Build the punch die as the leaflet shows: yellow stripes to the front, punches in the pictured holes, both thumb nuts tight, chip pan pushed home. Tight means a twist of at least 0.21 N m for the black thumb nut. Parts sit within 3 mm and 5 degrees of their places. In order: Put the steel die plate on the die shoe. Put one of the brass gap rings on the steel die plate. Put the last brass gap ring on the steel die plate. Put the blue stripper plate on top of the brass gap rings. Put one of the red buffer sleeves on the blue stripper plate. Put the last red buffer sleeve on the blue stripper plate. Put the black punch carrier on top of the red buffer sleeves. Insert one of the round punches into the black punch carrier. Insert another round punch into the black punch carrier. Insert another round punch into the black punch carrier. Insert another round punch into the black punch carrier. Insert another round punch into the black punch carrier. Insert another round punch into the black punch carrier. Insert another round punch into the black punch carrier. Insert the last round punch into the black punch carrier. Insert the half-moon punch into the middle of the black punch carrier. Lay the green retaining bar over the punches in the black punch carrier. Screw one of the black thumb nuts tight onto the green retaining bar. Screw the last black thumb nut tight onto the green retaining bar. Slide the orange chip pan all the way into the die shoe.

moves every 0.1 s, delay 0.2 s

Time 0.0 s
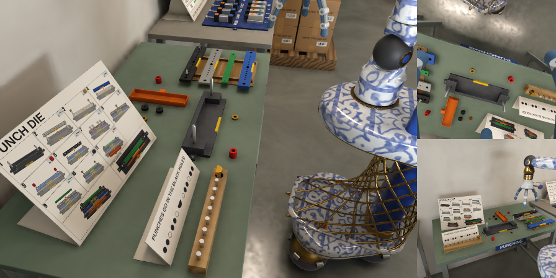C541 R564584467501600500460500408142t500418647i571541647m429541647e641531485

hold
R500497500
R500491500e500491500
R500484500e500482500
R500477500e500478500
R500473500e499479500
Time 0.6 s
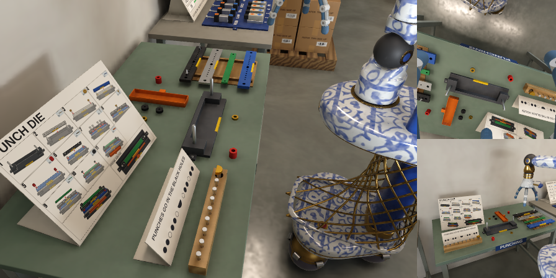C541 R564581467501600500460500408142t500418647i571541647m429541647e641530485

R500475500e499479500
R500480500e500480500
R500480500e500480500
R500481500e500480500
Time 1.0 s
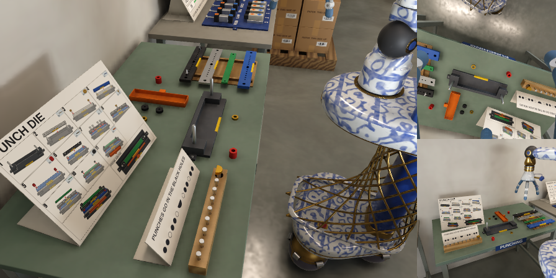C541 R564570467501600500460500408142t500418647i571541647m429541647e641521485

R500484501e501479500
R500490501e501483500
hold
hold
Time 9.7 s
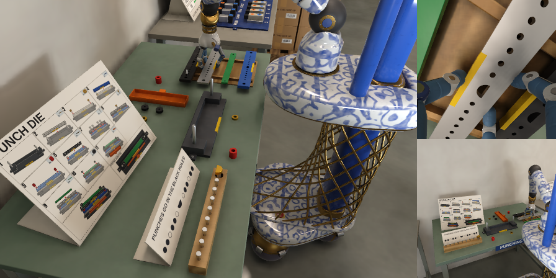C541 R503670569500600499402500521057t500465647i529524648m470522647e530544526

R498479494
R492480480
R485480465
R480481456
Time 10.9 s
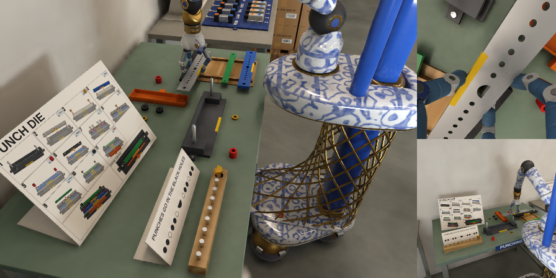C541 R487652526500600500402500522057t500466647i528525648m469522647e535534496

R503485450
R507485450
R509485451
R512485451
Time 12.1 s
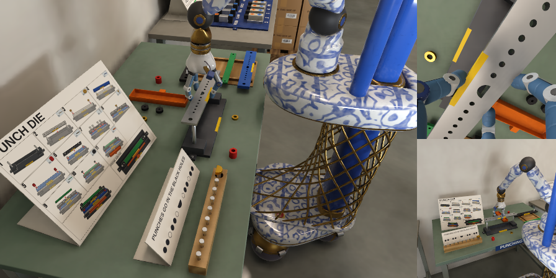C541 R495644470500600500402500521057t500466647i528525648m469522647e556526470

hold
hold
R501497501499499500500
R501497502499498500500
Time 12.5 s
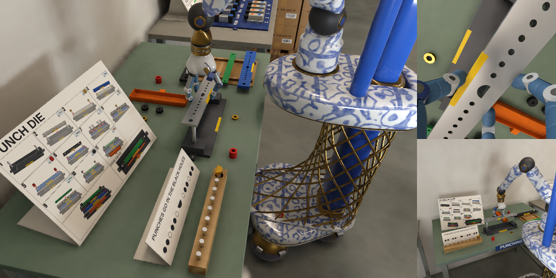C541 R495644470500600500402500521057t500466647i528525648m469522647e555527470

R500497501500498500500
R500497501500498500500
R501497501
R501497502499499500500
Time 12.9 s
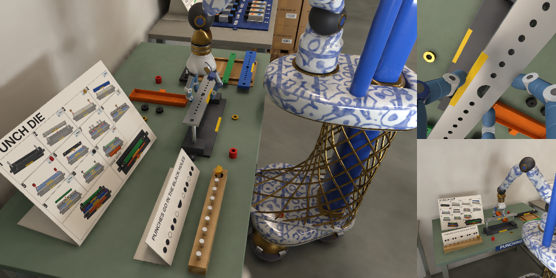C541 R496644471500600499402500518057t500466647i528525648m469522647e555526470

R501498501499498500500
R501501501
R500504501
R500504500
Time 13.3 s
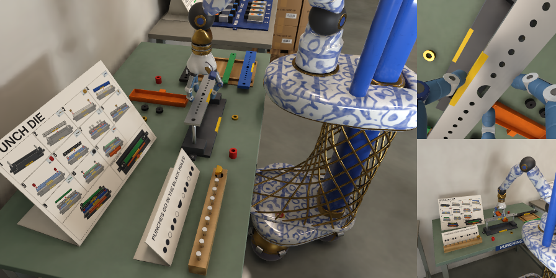C541 R496645471499600498401500516057t500466647i528525648m469522647e555526471

R501503500
R501504500
R500506501
R500510501
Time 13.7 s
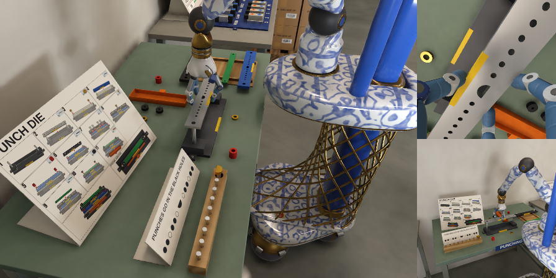C541 R496648471500600498401500516057t500466647i528525648m469522647e553527471

R501514501
R500518501
R500520501
R500519501t500504499m502492499
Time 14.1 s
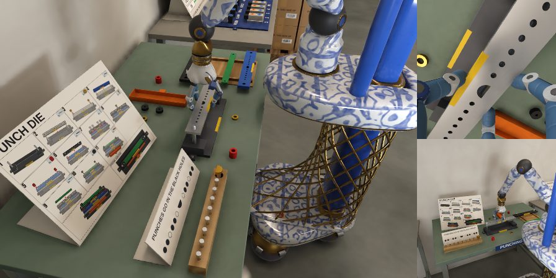C541 R496654471500600498401500516057t500466647i528525648m469522647e550530470

R501515501t500506499m503488498
R501510501t500510498m504484497
R502507501t500515496m506482496
R502503501500500500500t500521493m508480494
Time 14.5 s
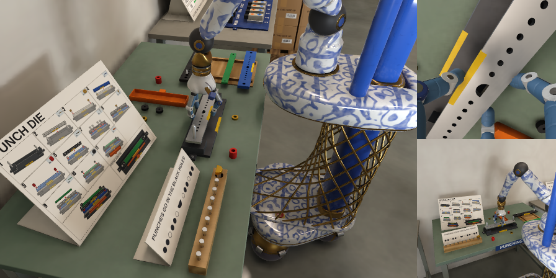C541 R495662471499600498401500516058t500462648i528523648m469520647e545535469

Rt500525491m509479494
hold
Rt500507499m502497500
R502501501t500509498i495490498
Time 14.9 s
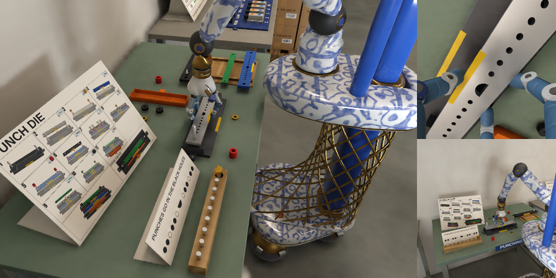C541 R495664471499600498401499516057t500463648i528523648m469519647e543536469

Rt500502501i501494501m497500502
Rt500485504i516505504m483508504
Rt500468502i531514502m470515502
Rt500463498i537517499m464518500
Rt500471495i531514495m467518497
Rt500484496m480511496
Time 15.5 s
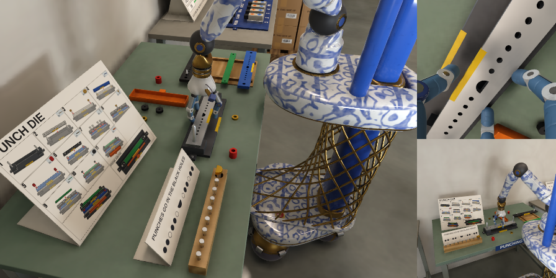C541 R495663471498600498401499516081t500448652i540527651m462523650e544535469

R501500500t500493498
Ri503501499
hold
R500499500t500506500i497498500m502499500
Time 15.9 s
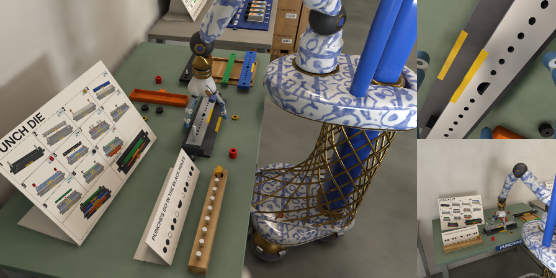C541 R496664471499600498401499516142t500418647i570540647m430540647e543536469

R500495500t500513500i492495500m507496500
R500490500i490494500m510494500
R500486500t500509499i490494499m509495499
R499483501t500506500i490494500m508495499
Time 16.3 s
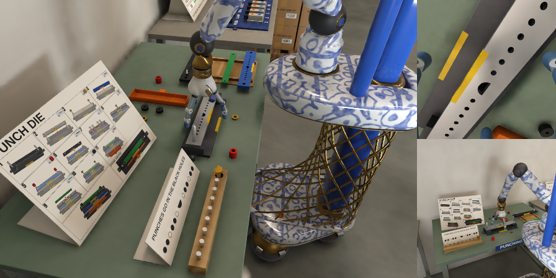C541 R496664471499600498401500516138t500424647i567539647m432539647e544535469

R494485505500499500500t500505500i490494500m509495500
R489489510500498500500t500505500i489494500m510494500
R484496514501497500500t500505500i489494500m510494500
R482501515501497500500t500507500i489494500m510494500
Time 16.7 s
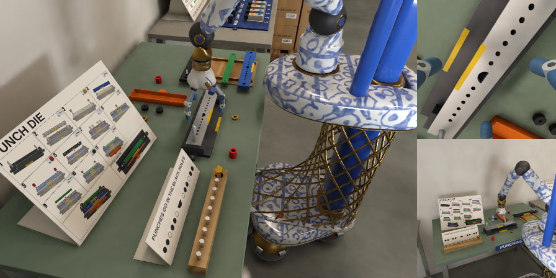C541 R495657472499600498401499515112t500435647i554531647m444532647e547532470

R482503516500497500500t500508500i489494499m510494500
R482504517500496500500t500508500i490494495m510494498
R481504516500496500500t500508500i490494491m510494494
R480504515500497500500t500509500i489494488m510494490e486511504
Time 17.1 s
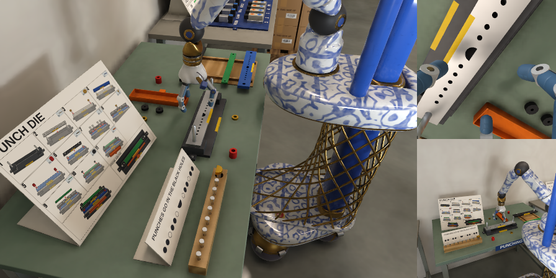C541 R487657478499600498401500511088t500443647i541524646m456525647e542534473

R479503514500497500500t500509500i490494491m511494488
R478503511501496501500t500511494i491495495m510494492
R477504509501496501500t500512489i497498498m509495495
R477504505500496500500t500512487i497498499m503499498
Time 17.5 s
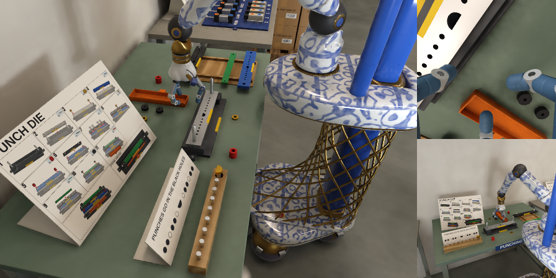C541 R478658485500600498400500506060t500453647i528516635m469517637e535539476

R476504502500496500500t500512491i498499499m503498499
R476504500500496501500t500509496m502499500
R476504496500496501500t500504500m501499499
R476504493500497501500t500499502i492495496m508496496
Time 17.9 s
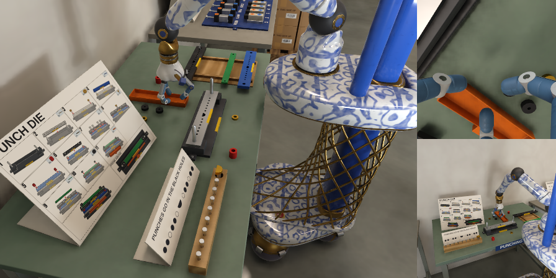C541 R468660487500600499400500499041t500469634i523513633m476514633e529546478

R477504491500497500500t500493502i499500500m501500500
R478503490500497500500t500501499
R478503489500497501500t500505498
R478503489500496501500t500506498i502501501
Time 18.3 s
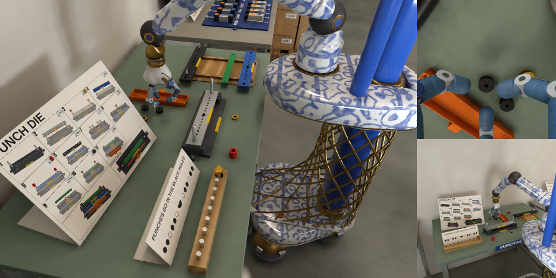C541 R457662485501600499400500494032t500470635i518511631m481511630e524554478

R478505489500496501500
R480507490500497501500
R486510493
R491512496499499501500
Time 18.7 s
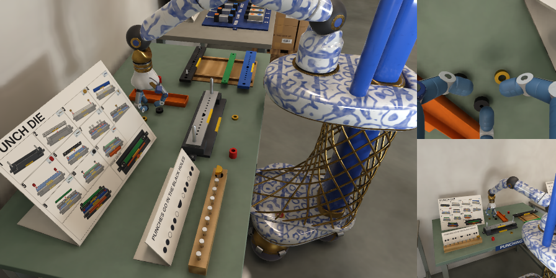C541 R448664480500600500401500488034t500475633i521513632m479513632e519564478

R495511498
R499509499
R500504500500500500500
R500501500
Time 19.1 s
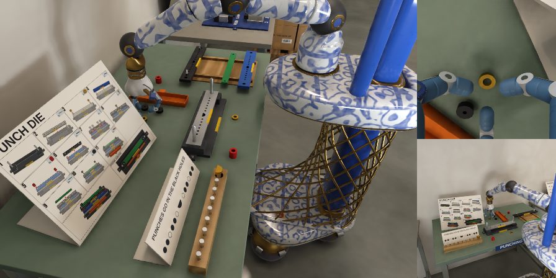C541 R443668478500600499401500487034t500475633i521513632m479513632e516571479

hold
hold
R500503501
R499506501
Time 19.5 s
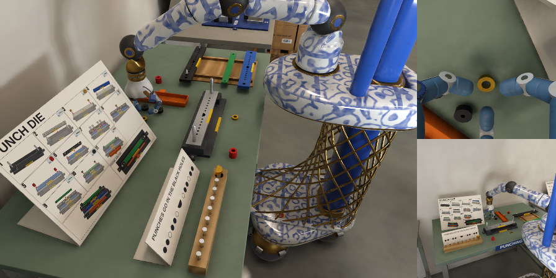C541 R443670478500600499401500487034t500475633i521513632m479513632e516572479

R499509501
R500510501
R500511501
R500510500
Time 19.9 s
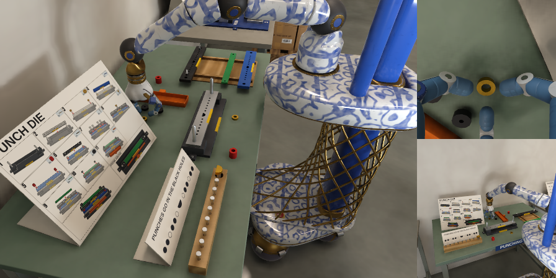C541 R443673478500600499401500487034t500475633i521513632m479513632e516574479

R500508500
R500505500
R500503500
hold
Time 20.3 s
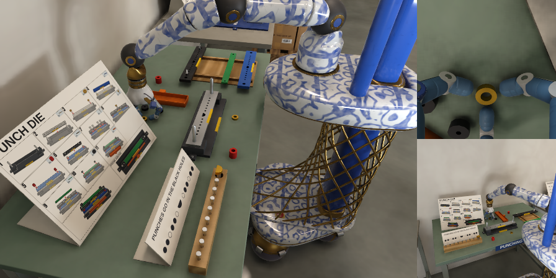C541 R443677478500600499401500487034t500475633i521513632m479513632e515577479

hold
Rt500504500i496498500m504497500
hold
Rt500504500i496498500
Rt500503500i496498500m504498500
Rt500503501i496498501m504498501
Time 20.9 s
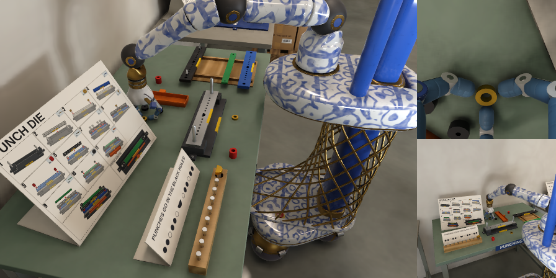C541 R443677478500600499401500487028t500478632i519511632m481511632e515578479

Rt500503501i497498501
Rt500500501i499499501m500500501
Rt500500499i498498498m502499498
Rt500502498i496497497m504498497
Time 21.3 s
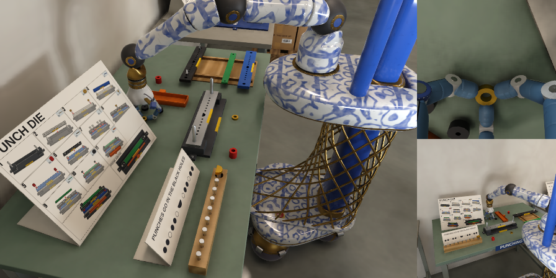C541 R443677478500600499401500487020t500481633i515509633m485509633e515577479

Rt500502498
R501499500t500503499i496498498m505497498
R500494500
R500489500
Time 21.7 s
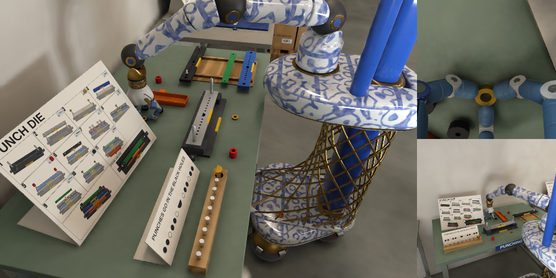C541 R443677478500600499401500487019t500481632i515509632m485508632e515578479

R501486500
R510484498500501500500m503499498
R525481495500503500500t500502499i497498499e516465485
R538478492501505500500
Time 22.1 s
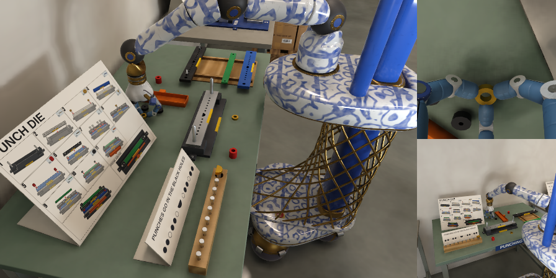C541 R443672478500600499401500487019t500481632i515509632m486508632e516575479

R546478490501507500500i496498498m503498498
R548478487500508499500m504498498
R548477483500508499500t500503499i495498497
R544477476500508499500
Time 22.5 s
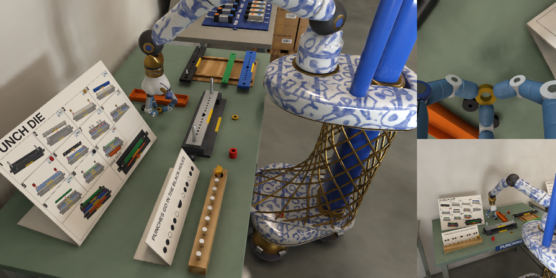C541 R460663474499600499400499495019t500481632i515509632m486508632e525556472

R539477469500508499500
R533477462500508498500
R526478456500508498500
R521479453501507499500
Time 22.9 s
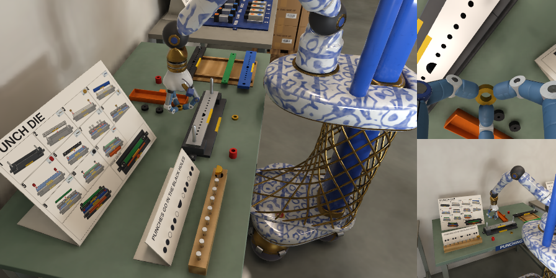C541 R479653463499600499400499507019t500481632i515509632m485508632e540540466

R519480452500507499500e525496479
R515488459500506500500
R510504472500504500500
R504512486
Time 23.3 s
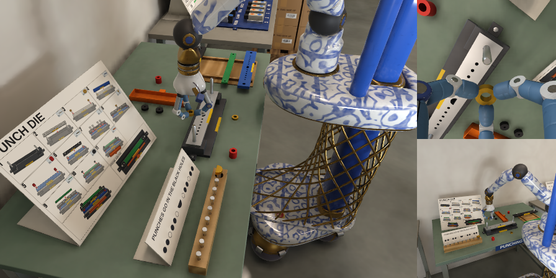C541 R488645443500600499402500518019t500481632i515509632m485508632e552536458

R501507495
hold
hold
hold
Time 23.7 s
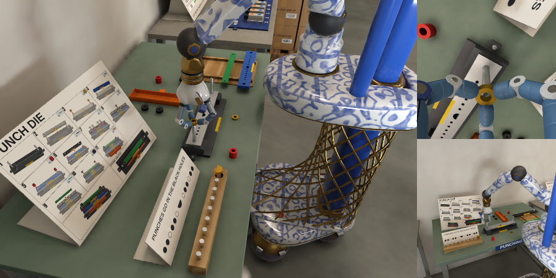C541 R490648437500600500402500521019t500481632i515509632m485508632e554538454

R500503500500501499500
R499507501
R499509501500500499500
R500510501
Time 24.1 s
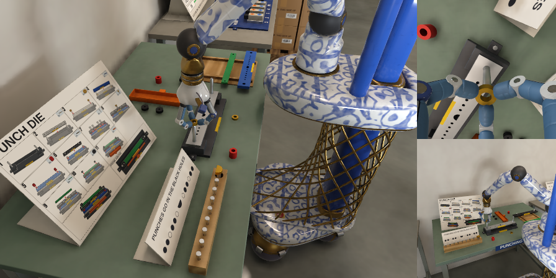C541 R490649437501600500402501522019t500481632i515509632m485508632e554538454

R500513501
R500518500
R500524500
R500526500
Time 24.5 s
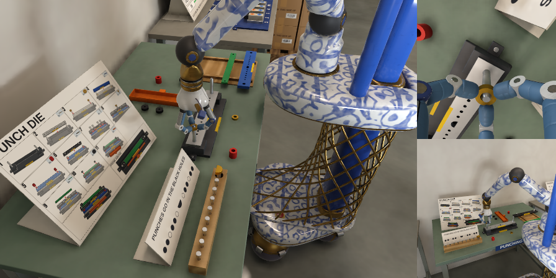C541 R490654438501600500402501521019t500482632i515509632m485508632e551541453

R500522500
R500515500
R501507501
hold
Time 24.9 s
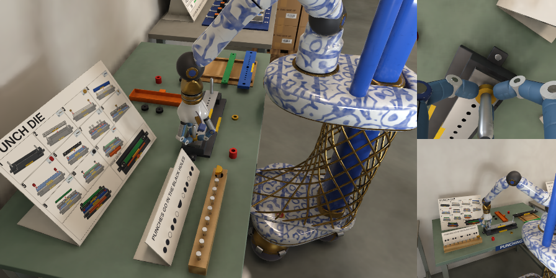C541 R490664437501600500402501521019t500482632i515509632m485508632e547547451

Rt500503498i496497498m504497498
R500500500
Rt500502498i497498498m503498498
R500501500t500501499i499499499m501500499
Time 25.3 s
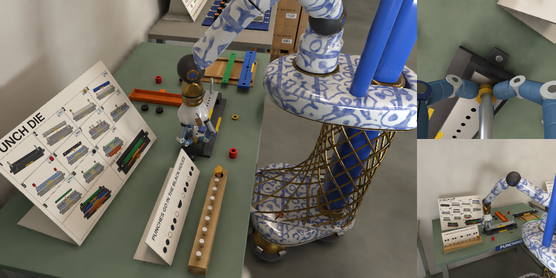C541 R490665438501600500402501521019t500482632i515509632m485508632e547547451

Rt500499500i500501500m500501500
R500501500i501501500m499501500
R500498500t500498501i502501500m498501500
R500486500t500497500i502501500m498501500
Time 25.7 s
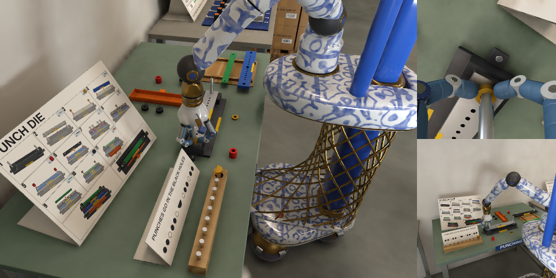C541 R490666438501600500402501521021t500481632i515509633m485509633e546548451

R500471500t500494500i505503500m495503500
R501459500t500496500m495503500
R502455503i504502500
R512469515e518477511
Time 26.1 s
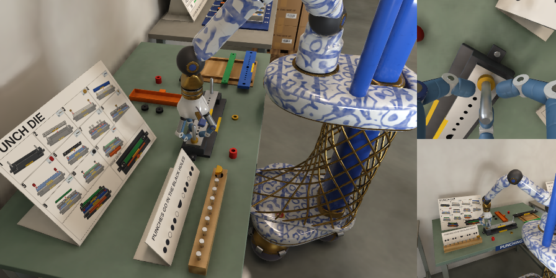C541 R490657437501600499402501521029t500476632i519511633m481511633e549544452

R523487529
R530503537
R533513540
R534517540
